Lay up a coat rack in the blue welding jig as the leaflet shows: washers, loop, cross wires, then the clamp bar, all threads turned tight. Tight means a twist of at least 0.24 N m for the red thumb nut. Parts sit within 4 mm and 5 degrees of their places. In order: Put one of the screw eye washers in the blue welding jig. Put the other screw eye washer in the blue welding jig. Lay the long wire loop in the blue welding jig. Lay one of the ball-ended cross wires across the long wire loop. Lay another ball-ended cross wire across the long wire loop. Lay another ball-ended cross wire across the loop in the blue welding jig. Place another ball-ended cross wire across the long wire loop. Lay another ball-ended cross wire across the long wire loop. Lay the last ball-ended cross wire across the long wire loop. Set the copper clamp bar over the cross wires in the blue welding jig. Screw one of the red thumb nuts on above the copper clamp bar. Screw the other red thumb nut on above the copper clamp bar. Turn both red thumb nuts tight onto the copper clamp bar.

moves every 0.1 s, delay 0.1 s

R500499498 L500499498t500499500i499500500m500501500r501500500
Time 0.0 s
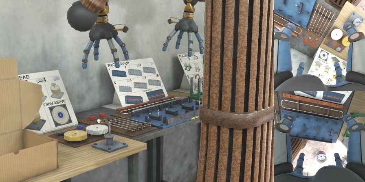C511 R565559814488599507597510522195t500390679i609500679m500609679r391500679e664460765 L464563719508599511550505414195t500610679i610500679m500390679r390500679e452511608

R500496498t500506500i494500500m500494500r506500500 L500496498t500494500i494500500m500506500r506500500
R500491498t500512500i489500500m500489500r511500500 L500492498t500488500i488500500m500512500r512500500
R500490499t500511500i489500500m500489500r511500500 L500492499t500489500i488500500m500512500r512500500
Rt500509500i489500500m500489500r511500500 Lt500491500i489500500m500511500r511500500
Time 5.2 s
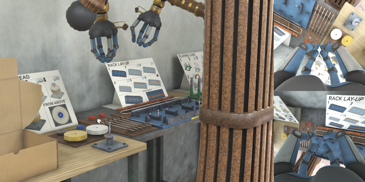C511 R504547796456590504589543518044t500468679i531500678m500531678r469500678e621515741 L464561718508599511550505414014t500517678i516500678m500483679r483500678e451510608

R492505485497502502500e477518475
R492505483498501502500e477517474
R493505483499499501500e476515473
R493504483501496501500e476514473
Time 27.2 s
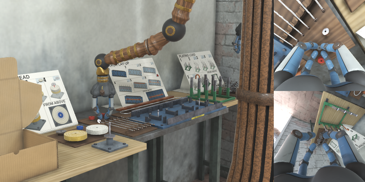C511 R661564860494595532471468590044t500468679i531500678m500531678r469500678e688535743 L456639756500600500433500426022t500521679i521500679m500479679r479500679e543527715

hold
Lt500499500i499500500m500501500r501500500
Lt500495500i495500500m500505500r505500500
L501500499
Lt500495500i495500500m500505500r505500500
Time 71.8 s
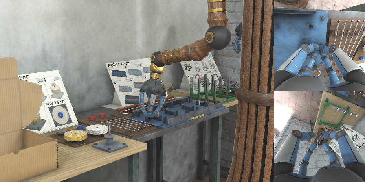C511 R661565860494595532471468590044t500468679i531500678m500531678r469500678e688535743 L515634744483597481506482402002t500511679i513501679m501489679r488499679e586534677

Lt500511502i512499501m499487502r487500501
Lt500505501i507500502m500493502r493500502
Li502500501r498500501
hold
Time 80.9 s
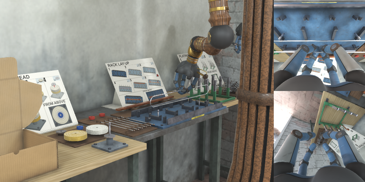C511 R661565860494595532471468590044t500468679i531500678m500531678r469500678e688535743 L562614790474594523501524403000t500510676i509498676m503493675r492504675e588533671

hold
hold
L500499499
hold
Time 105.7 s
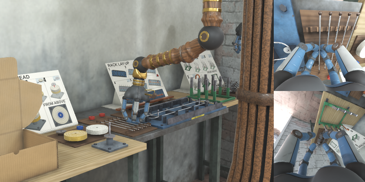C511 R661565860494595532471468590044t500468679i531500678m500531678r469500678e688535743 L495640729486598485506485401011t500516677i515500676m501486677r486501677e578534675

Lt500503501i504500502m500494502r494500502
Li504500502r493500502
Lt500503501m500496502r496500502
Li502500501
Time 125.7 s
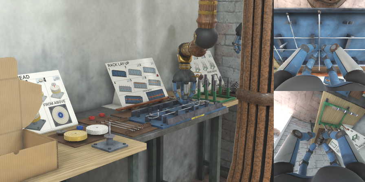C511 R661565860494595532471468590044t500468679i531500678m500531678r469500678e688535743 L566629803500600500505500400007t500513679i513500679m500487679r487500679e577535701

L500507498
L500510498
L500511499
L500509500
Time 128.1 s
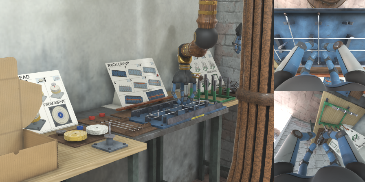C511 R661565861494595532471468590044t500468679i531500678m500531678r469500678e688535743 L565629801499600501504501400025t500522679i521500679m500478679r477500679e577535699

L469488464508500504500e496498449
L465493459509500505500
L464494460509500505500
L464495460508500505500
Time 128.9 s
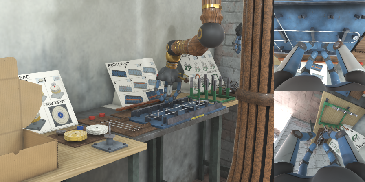C511 R661565860494595532471468590044t500468679i531500678m500531678r469500678e688535743 L537620772487597522503522403024t500522679i521500679m500478679r478500679e575530659

L465499461499500504500
L465500462497499503500
L465501462495499503500e496495488
L466503462494499501500e494497492
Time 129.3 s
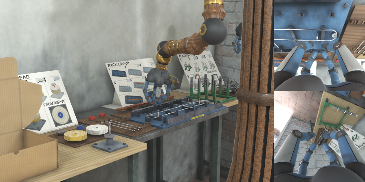C511 R661565860494595532471468590044t500468679i531500678m500531678r469500678e688535743 L521620756482596521502521402024t500522679i521500679m500478679r478500679e576526649

L466504463493499500500e494499498
L465504463492499499500
L465505463490499497500
L466506463489499496500
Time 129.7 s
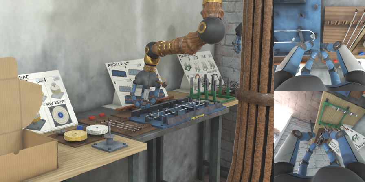C511 R661564860494595532471468590044t500468679i531500678m500531678r469500678e688535743 L505621739482598511503512401024t500522679i521500679m500478679r478500679e573526648

L466507465489499496500
L468509467490500496500
L474511472491500496500
L485512483494499498500
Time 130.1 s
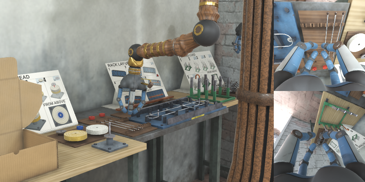C511 R661565860494595532471468590044t500468679i531500678m500531678r469500678e688535743 L490625724489599496504496400024t500522679i521500679m500478679r478500679e569528656

L495511493
L500507498
L501501500499500501500e497500500
L501499500
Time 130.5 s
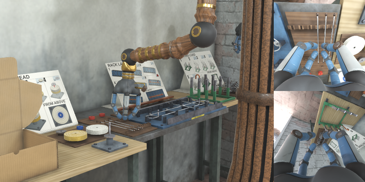C511 R661565860494595532471468590044t500468679i531500678m500531678r469500678e688535743 L485630719491599491505491401024t500522679i521500679m500478679r478500679e568530661

hold
Lt500498500i498500500m500502500r502500500
L501504500t500496498i494500498m500505498r505500498
L501509500t500498500i499500500m500502500r502500500
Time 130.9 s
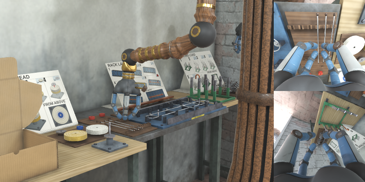C511 R661565860494595532471468590044t500468679i531500678m500531678r469500678e688535743 L485630719491599490505490401024t500522679i521500679m500479679r478500679e567530660

L502513500
L502515500
L501514499
L501511499
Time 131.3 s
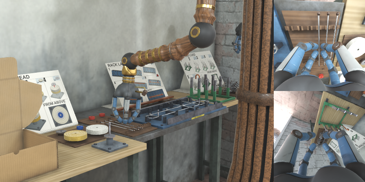C511 R661565860494595532471468590044t500468679i531500678m500531678r469500678e688535743 L485635719491599490505490401020t500520679i519500679m500481679r480500679e567531663

L501508500
L502506500
L501503500
hold
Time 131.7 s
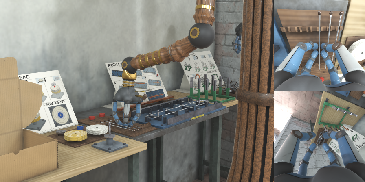C511 R661565860494595532471468590044t500468679i531500678m500531678r469500678e688535743 L486640719491599490505490401019t500520679i519500679m500481679r480500679e567531665

Lm501499500
hold
Lt500496500i498499501m501502501r503500500
Lt500494500i496499501m500504501r505500500
Lt500494499i496499500r505500499
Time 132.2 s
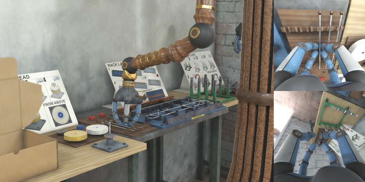C511 R661565860494595532471468590044t500468679i531500678m500531678r469500678e688535743 L486640719491599490505490401016t500518679i518501679m500482679r481500679e567531665

Lt500498499i499499499m500501499r502500499
Lt500495497i493500496m500507496r507500496
Lt500490494i486500492m500514492r515500492
Lt500488493i483500490m500517490r518500490
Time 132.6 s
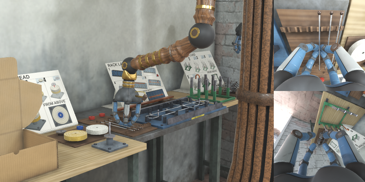C511 R661565860494595532471468590044t500468679i531500678m500531678r469500678e688535743 L485640719491599490505490401006t500513678i513500677m500487677r487500677e567531665

hold
hold
Lt500503503i506497505m501496503r497501503
Lt500502501i503497502m500499500r500501500
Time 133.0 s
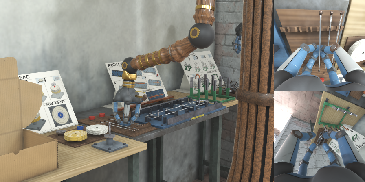C511 R661564860494595532471468590044t500468679i531500678m500531678r469500678e688535743 L485640719491599490505490401000t500510676i508503674m500490676r489500676e567531665

Lt500495497i494498497m500509495r509500495
Lt500499500i501499501m499500500r501500500
Lt500494497i493499496m500508496r508500496
Lt500489494i486499492m500515491r515500491
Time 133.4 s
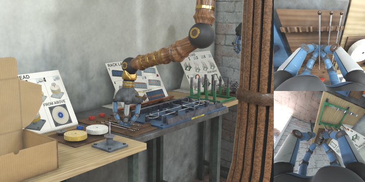C511 R661565860494595532471468590044t500468679i531500678m500531678r469500678e688535743 L485640719491599490505490401005t500512678i511501677m500488677r488500678e567531665

Lt500501501i502499502m500499502r499500501
Lt500499500i499499500m500502499r503500499
Lt500494496i492498495m500510494r511501494
Lt500489494i486499491m500514491r515500491
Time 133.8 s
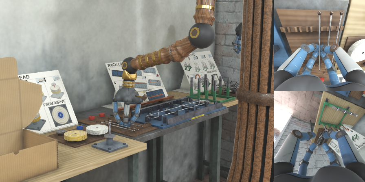C511 R661565860494595532471468590044t500468679i531500678m500531678r469500678e688535743 L485640719491599490505490401004t500512679i511501678m500488678r488500678e567531665

L501500500t500492496i490499494m500510494r511500494
Lt500494497i493498496m500509495
Lr509501495
Lt500495497i495498497m500507496r508501495
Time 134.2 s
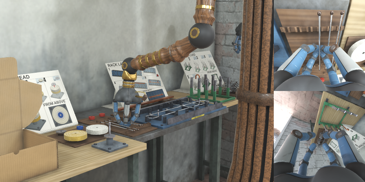C511 R661565860494595532471468590044t500468679i531500678m500531678r469500678e688535743 L486640719491599490505490401002t500510678i509502676m500489677r489499678e567531665

Lt500496498i496498498m500506497r507501496
Lt500497498m500505497r506501497
L501497500i497499499m500505498r505501498
L502492500t500497498m500504498
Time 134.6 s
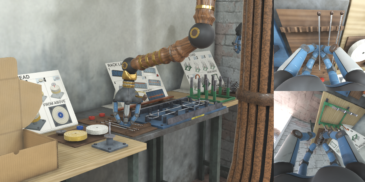C511 R661565860494595532471468590044t500468679i531500678m500531678r469500678e688535743 L486640719491599490505490401003t500511678i510501677m500488677r489500678e567531665

L502482500
L503472502t500497499i497499499r504500498
L509468509t500501501i502499502m499500501r499500501
L519471518501500499500i502499501
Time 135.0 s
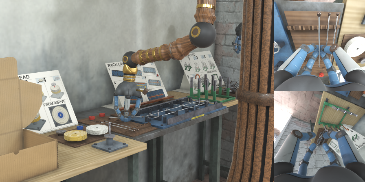C511 R661565860494595532471468590044t500468679i531500678m500531678r469500678e688535743 L487631720491599490505490401004t500512679i511500678m500488678r489499678e567530661

L516483516
L507494506
hold
hold
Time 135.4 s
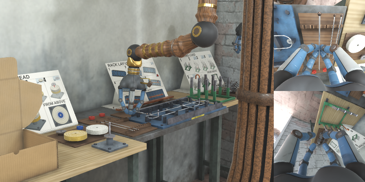C511 R661565860494595532471468590044t500468679i531500678m500531678r469500678e688535743 L492625725491599491505491401006t500513679i513500679m500487679r487500680e568530659

hold
hold
hold
hold
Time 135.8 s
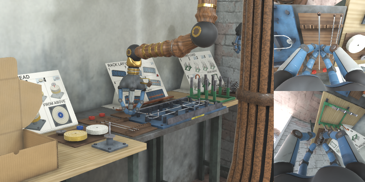C511 R661564860494595532471468590044t500468679i531500678m500531678r469500678e688535743 L491625725492599491505491401006t500513679i513500679m500487679r487500680e568530659

L501499500
hold
L504498503
L509496508
L516494515501500500500
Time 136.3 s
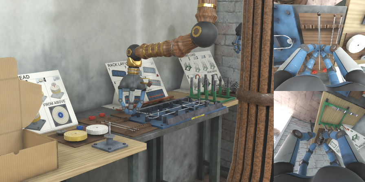C511 R661565860494595532471468590044t500468679i531500678m500531678r469500678e688535743 L492625726492599491505491401006t500513679i513500679m500487679r487500680e568530660

L521493520501500499500
L519493518501500499500
L515495515501500499500
L521496521501500499500
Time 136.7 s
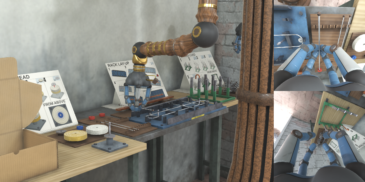C511 R661565860494595532471468590044t500468679i531500678m500531678r469500678e688535743 L499622733492599492505492400006t500513679i513500679m500487679r487500680e569530660

L531495532502500498500
L537496538502500498500
L538497539502500498500
L538498539502500498500
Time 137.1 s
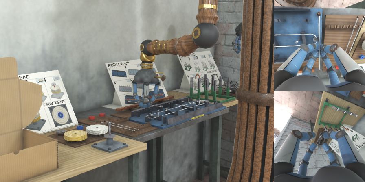C511 R661564860494595532471468590044t500468679i531500678m500531678r469500678e688535743 L512621745494600494505494400006t500513679i513500679m500487679r487500680e570531663

L537500539502500498500
L537502539502500498500
L537503538502500498500e499504521
L537505538502500498500e499504522
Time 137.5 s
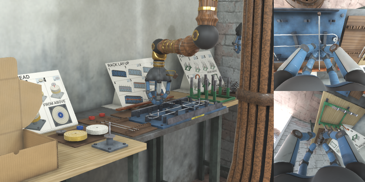C511 R661565860494595532471468590044t500468679i531500678m500531678r469500678e688535743 L528621763496600496505497400006t500513679i513500679m500487679r487500680e571533671

L537507538502500498500
L534508535502500498500
L531509531502501498500
L521511520
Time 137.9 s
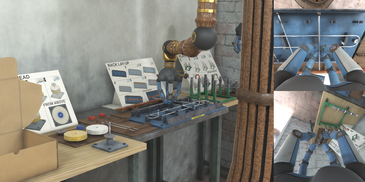C511 R661565860494595532471468590044t500468679i531500678m500531678r469500678e688535743 L544624779499600499505499400006t500513679i513500679m500487679r487500680e572535681

L509512508
L502508501
hold
hold
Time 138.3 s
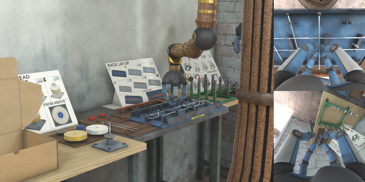C511 R661565860494595532471468590044t500468679i531500678m500531678r469500678e688535743 L550629785500600499504499400006t500513679i513500679m500487679r487500680e573535686

L500499499501500500500
hold
hold
L501503499
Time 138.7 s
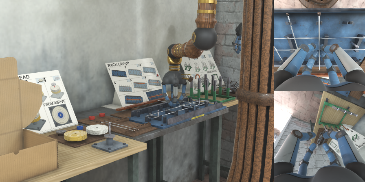C511 R661565860494595532471468590044t500468679i531500678m500531678r469500678e688535743 L550629785500600500504500400006t500513679i513500679m500487679r487500680e573535686

L502507498
L502509498500501500500
L501510499
L500510499
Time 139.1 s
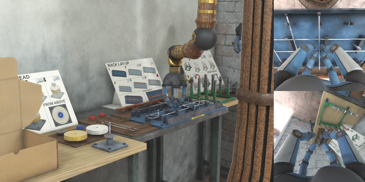C511 R661565860494595532471468590044t500468679i531500678m500531678r469500678e688535743 L551632785500600500503500400006t500513679i513500679m500487679r487500680e573535686

L500508499
hold
hold
hold
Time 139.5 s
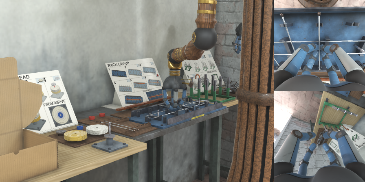C511 R661565860494595532471468590044t500468679i531500678m500531678r469500678e688535743 L551635785500600500503500400006t500513679i513500679m500487679r487500680e573535687

hold
Lt500504500i504500500m500496500r496500500
L500498499t500509500i509500500m500492500r491500500
L501497499
Lm500494500r494500500
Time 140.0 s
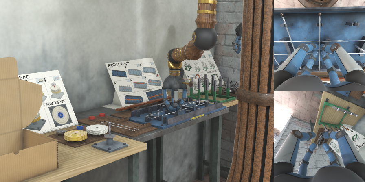C511 R661565860494595532471468590044t500468679i531500678m500531678r469500678e688535743 L551635785500600500503500400013t500516679i516500679m500484679r484500679e573535687

L501498498
L500497498
L500492499
L499485498
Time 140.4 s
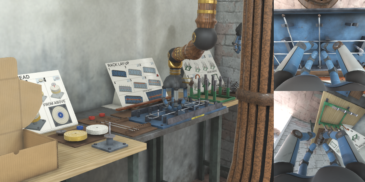C511 R661565860494595532471468590044t500468679i531500678m500531678r469500678e688535743 L551634784500600500503500400024t500522679i522500679m500478679r479500679e573535687

L493478491502500502500
L485475482505500504500
L475480470507500505500
L467488462509500507500e492490448
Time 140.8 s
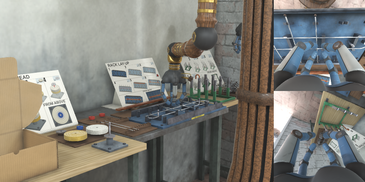C511 R661565861494595532471468590044t500468679i531500678m500531678r469500678e688535743 L548625781497600504503504400024t500522679i522500679m500478679r478500679e572534679

L464493458509500507500e492486446
L463495458508500507500e495485451
L463495460506499507500e497485457
L464496460504499507500
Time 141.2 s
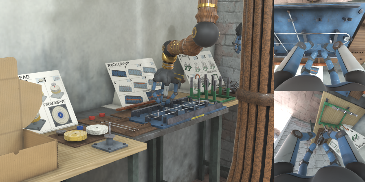C511 R661564860494595532471468590044t500468679i531500678m500531678r469500678e688535743 L532621765487598516502516401024t500522679i522500679m500478679r478500679e569529657

L463497460502499506500
L463499460499499504500
L464500461496499503500
L463501461495499502500
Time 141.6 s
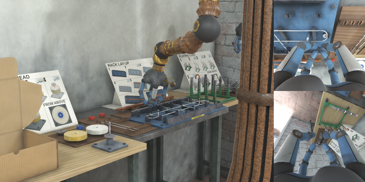C511 R661565860494595532471468590044t500468679i531500678m500531678r469500678e688535743 L515620748480596518502519402024t500522679i522500679m500478679r478500679e568523643

L463503461493499499500e489496495
L463504461491499497500e485498501
L463506462490499495500e484502508
L464507462489499494500
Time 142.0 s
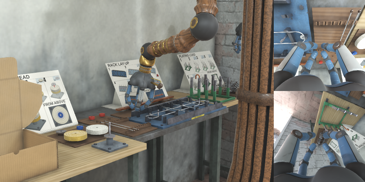C511 R661565860494595532471468590044t500468679i531500678m500531678r469500678e688535743 L498622731480598508503509400024t500522679i522500679m500478679r478500679e564521641

L467509465489499494500
L471510470490499495500
L482512481493499497500
L494512492
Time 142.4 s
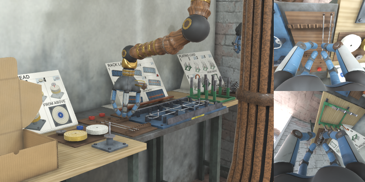C511 R661564860494595532471468590044t500468679i531500678m500531678r469500678e688535743 L483626716490599493504493400024t500522679i522500679m500478679r478500679e557524648

L500507497
hold
hold
hold
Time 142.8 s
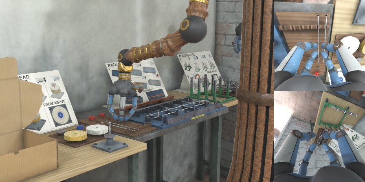C511 R661564860494595532471468590044t500468679i531500678m500531678r469500678e688535743 L481630714491599490505491401024t500522679i522500679m500478679r478500679e556524650

L501504501499500501500
L501509501498500502500
L501513500497500503500
L501515499496500503500
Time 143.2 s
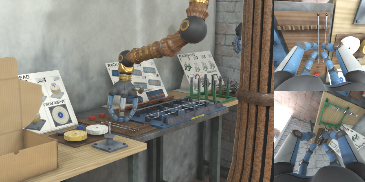C511 R661564860494595532471468590044t500468679i531500678m500531678r469500678e688535743 L481632714489599489505489401024t500522679i522500679m500478679r478500679e556525652

L502513500497500502500
L502511500
L501508500
L501506499
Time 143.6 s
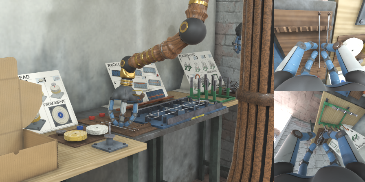C511 R661565860494595532471468590044t500468679i531500678m500531678r469500678e688535743 L481638714487598485505485401024t500522679i522500679m500478679r478500679e556526655

L501503499
Lt500500499
hold
hold
